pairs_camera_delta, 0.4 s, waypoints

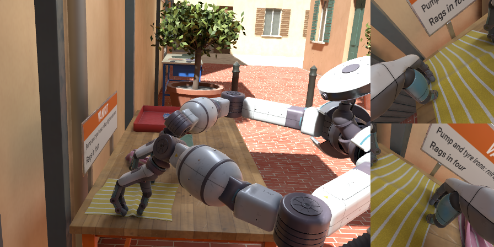R -155 214 1462, -6 96 26, -100 -7 4, 30, tips 21 33 153, 30 83 154, 6 83 154. L -172 279 1217, -6 97 25, 99 8 -6, 28, tips 21 -34 153, 30 -83 154, 6 -83 154. Base. Camera 1459, 4 -97 -26

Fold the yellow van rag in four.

R: position x=+5 y=+3 z=+0 grip=+15 thumb thumb_x=+1 thumb_y=-11 thumb_z=+0 index index_x=+0 index_y=+5 index_z=+0 middle middle_x=+0 middle_y=+5 middle_z=+0 | L: position x=+4 y=+2 z=+0 rotation rx=+0.0 ry=+0.0 rz=-0.1 grip=+13 thumb thumb_x=+0 thumb_y=+9 thumb_z=+1 index index_x=+0 index_y=-3 index_z=+1 middle middle_x=+0 middle_y=-3 middle_z=+0 | base forward=+0 left=+0 turn_left=+0.0
